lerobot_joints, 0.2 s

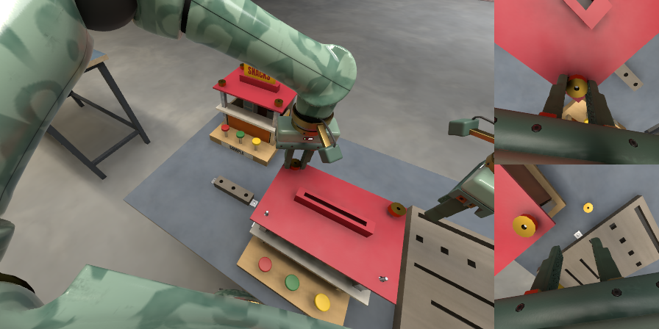R joints 79 75 -65 130 132 -121 -128, 366 -320 245, 1 0 -100, 69 -72 0, 40. L joints 122 -1 -118 91 137 -75 109, 434 -45 227, 0 0 -100, -15 99 0, 26. Torso joints 316. Base. Camera 147 14 583, 59 12 -80, 19 -98 0
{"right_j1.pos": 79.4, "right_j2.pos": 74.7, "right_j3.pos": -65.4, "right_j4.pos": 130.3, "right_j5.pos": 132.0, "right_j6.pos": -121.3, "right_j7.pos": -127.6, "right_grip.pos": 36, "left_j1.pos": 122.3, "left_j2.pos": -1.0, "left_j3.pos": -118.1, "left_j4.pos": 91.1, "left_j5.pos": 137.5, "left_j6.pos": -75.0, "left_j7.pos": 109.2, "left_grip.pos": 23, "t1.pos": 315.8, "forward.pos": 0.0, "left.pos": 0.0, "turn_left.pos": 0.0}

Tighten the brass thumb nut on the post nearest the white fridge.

{"right_j1.pos": 79.4, "right_j2.pos": 74.7, "right_j3.pos": -65.4, "right_j4.pos": 130.4, "right_j5.pos": 131.9, "right_j6.pos": -121.2, "right_j7.pos": -127.7, "right_grip.pos": 36, "left_j1.pos": 118.0, "left_j2.pos": 1.0, "left_j3.pos": -113.0, "left_j4.pos": 90.8, "left_j5.pos": 134.2, "left_j6.pos": -80.9, "left_j7.pos": 89.6, "left_grip.pos": 11, "t1.pos": 315.9, "forward.pos": 0.0, "left.pos": 0.0, "turn_left.pos": 0.0}
